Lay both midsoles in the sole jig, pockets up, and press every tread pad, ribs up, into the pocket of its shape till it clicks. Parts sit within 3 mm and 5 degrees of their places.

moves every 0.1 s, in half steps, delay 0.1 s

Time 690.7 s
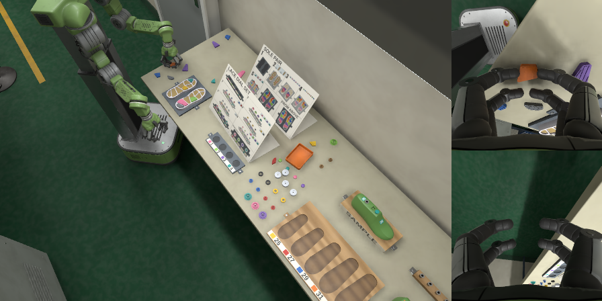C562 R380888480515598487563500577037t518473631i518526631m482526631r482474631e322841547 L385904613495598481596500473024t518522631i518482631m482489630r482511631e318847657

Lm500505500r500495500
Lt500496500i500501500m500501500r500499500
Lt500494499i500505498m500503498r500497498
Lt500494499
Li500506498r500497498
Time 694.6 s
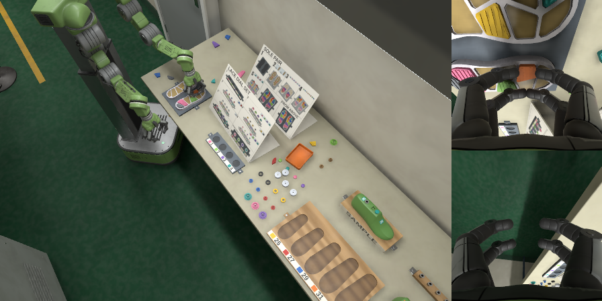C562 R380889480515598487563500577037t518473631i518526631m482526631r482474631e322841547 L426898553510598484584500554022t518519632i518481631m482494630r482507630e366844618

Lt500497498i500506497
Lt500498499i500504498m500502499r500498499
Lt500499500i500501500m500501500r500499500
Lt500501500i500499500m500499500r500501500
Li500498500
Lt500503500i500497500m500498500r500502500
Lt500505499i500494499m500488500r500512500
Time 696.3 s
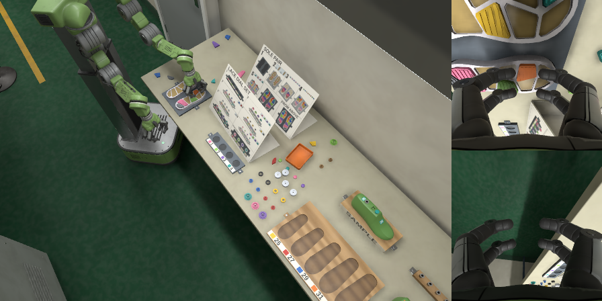C562 R380889480515598487563500577037t518473631i518526631m482526631r482474631e322841547 L426898553510598484584500554032t518524630i518476631m482476630r482524630e366844618

L499486501
L499490501
hold
hold
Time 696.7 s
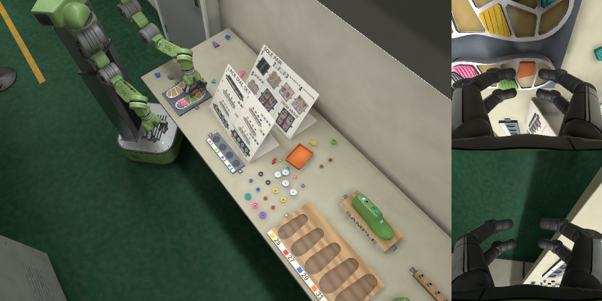C562 R380889480515598487563500577037t518473631i518526631m482526631r482474631e322841547 L426896553510598484584500554032t518524630i518476631m482476630r482524630e366844618

hold
hold
hold
L497498503
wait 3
L501500496t500495500i500505500m500505500r500495500
L503500489
L501498493499500499500i500505500
L500498497t500498500i500505500m500505500r500495500
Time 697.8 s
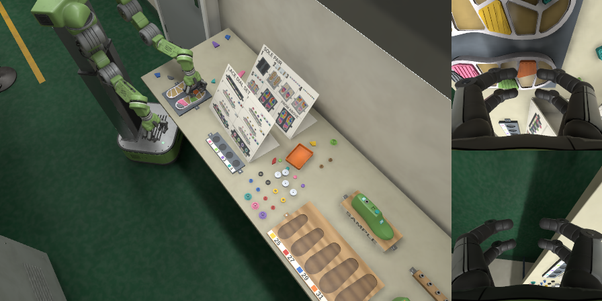C562 R380889480515598487563500577037t518473631i518526631m482526631r482474631e322841547 L427896552510598484584500554025t518520630i518479631m482480630r482521630e367843617

Lt500498500i500505500r500495500
Lt500497500i500505500m500505500r500495500
Lt500497500i500505500m500505500r500495500
L500500503t500496500i500505500m500505500r500495500
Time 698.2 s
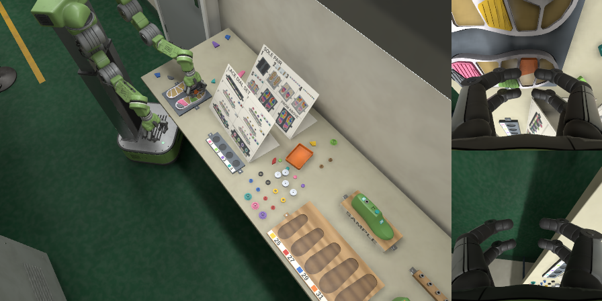C562 R380889480515598487563500577037t518473631i518526631m482526631r482474631e322841547 L427896551511598483584500554017t518518630i518485631m482484630r482515630e366843617

L500506503t500496500i500504500m500505500r500496500
L497512503t500496500m500503500
L496520504t500496500
L494530506499500501500t500500499i500502499m500502499r500498499
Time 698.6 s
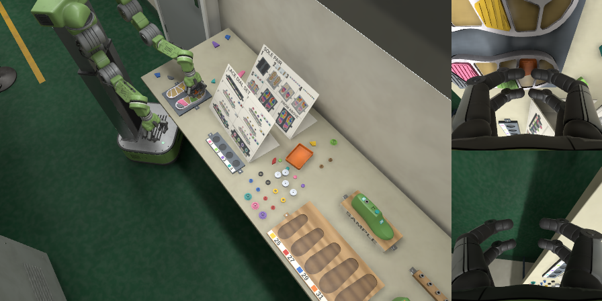C562 R380889480515598487563500577037t518473631i518526631m482526631r482474631e322841547 L427897551511598483584500554007t518513630i518490630m482490630r482510630e366844617

L493536507t500501500i500503499m500503498r500496498
L494540508i500502501
L494540508m500502499
Lr500499500
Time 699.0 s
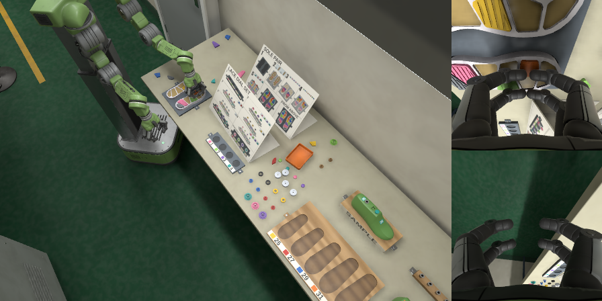C562 R380888480516598487563500577037t518473631i518526631m482526631r482474631e322841547 L427898551511598482584500554003t518511626i518492626m482492629r482507629e367844617

hold
hold
L496528510t500501504i500500504m500499500r500501500
L496518510t500507505i500492505m500491501r500509501
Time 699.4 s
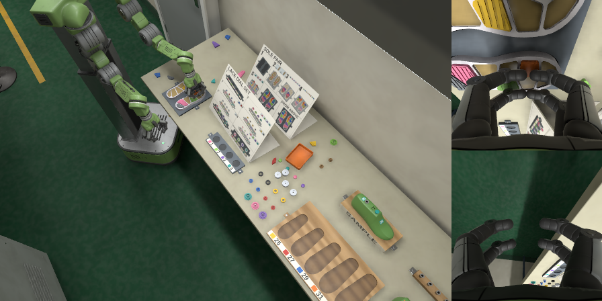C562 R380888480516598487563500577037t518473631i518526631m482526631r482474631e322841547 L427899551511598483584500554003t518511626i518492625m482493629r482507629e367844617

L496496510t500514506i500483505m500483502r500517501
L497474511t500516505i500480505m500482502r500518502
L500458517t500515504i500481503r500513501
L503454528t500507501i500492501m500494500
